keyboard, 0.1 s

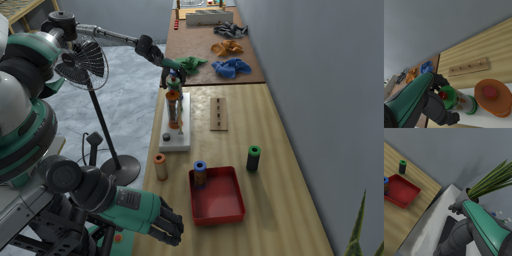R -111 502 270, 0 100 0, 100 0 0, 96, tips 15 -12 123, 21 106 124, 4 106 125, -13 107 122, -28 104 102. L -107 623 998, -2 100 1, -90 -2 -44, 68, tips 15 -5 125, 21 -88 126, 4 -89 125, -13 -89 121, -27 -91 109. Base. Camera 806, -3 66 75, 100 4 0

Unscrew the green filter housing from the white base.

L> e9 x1
